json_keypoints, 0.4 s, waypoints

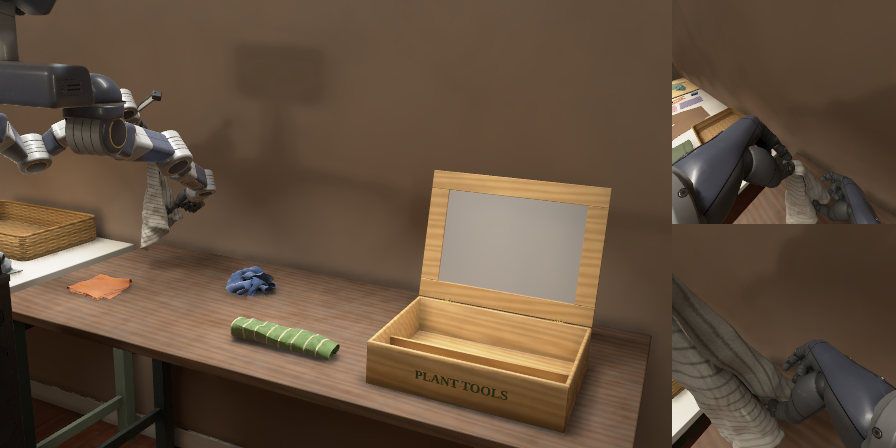R 703 122 1007, -12 74 -67, 97 23 7, 31, tips 15 15 124, 15 79 125, 6 43 74, -10 40 66, -22 39 60. L 636 152 1207, 50 -11 -86, -48 -86 -17, 0, tips 15 -36 124, 17 -51 125, 6 -45 63, -10 -43 56, -22 -42 51. Base. Camera -999 -1355 1538, 86 45 -25, 47 -88 2
{"right": {"points": [718.4, 33.2, 1086.6, 678.9, 115.7, 1004.9, 728.1, 127.4, 1008.6], "thumb": [15.4, 15.4, 124.1], "index": [15.2, 78.8, 125.3], "middle": [6.2, 43.4, 74.4], "ring": [-9.8, 40.3, 65.8], "little": [-21.5, 38.8, 59.7]}, "left": {"points": [575.9, 165.6, 1309.5, 631.5, 143.4, 1205.0, 641.2, 160.6, 1208.4], "thumb": [15.4, -36.2, 124.2], "index": [16.7, -50.8, 125.4], "middle": [6.4, -45.0, 62.9], "ring": [-10.0, -43.1, 56.0], "little": [-21.8, -41.8, 50.8]}, "base": [0.0, 0.0, 0.000]}

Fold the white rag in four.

{"right": {"points": [714.7, 33.0, 1086.7, 680.4, 116.9, 1005.2, 721.8, 126.3, 1008.7], "thumb": [15.2, 20.5, 124.1], "index": [15.2, 71.2, 125.3], "middle": [6.2, 43.6, 74.7], "ring": [-9.8, 40.3, 65.4], "little": [-21.3, 38.7, 59.8]}, "left": {"points": [575.5, 165.2, 1310.1, 631.1, 143.1, 1205.7, 640.8, 160.3, 1209.1], "thumb": [16.7, -53.5, 117.9], "index": [20.5, -31.8, 116.7], "middle": [6.4, -45.0, 62.8], "ring": [-10.1, -43.3, 56.0], "little": [-21.4, -41.8, 50.7]}, "base": [0.4, -0.3, 0.000]}
